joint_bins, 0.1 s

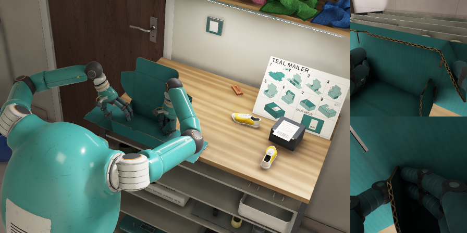R joints 79 31 -49 68 74 -101 -13, 546 -97 899, -10 6 -99, 50 87 0, 0, tips 0 -17 144, 12 -1 144, -12 0 145. L joints 67 54 -41 111 -92 81 156, 446 81 974, 7 -46 -89, 1 89 -46, 102, tips 0 62 145, 12 -58 147, -12 -58 147. Torso joints 471. Base. Camera -824 -768 2261, 70 32 -64, 46 -89 6

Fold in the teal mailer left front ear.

128 128 128 128 128 128 128 0 128 128 128 128 128 128 128 128 128 132 122 125 126 125 128 132 201 128 127 128 128 128 128 128 128 128 128 128 128 128
